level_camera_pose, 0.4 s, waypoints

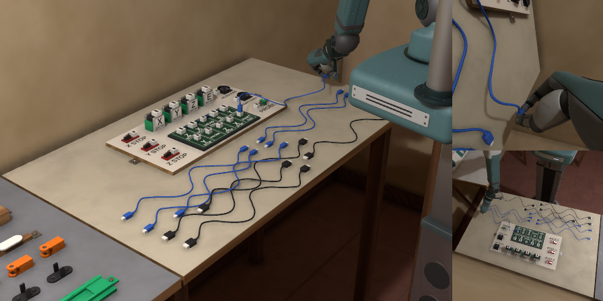R 304 805 1924, 37 78 50, -80 -1 60, 1, tips 15 36 125, 16 59 126, 7 44 66. Base. Camera 867, 0 49 87, 100 1 0
R576701731537578550420499560001t500500500i500500500m500500500 B500500500

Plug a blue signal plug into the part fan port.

R555689726529577556412498548000t501507498i501493498
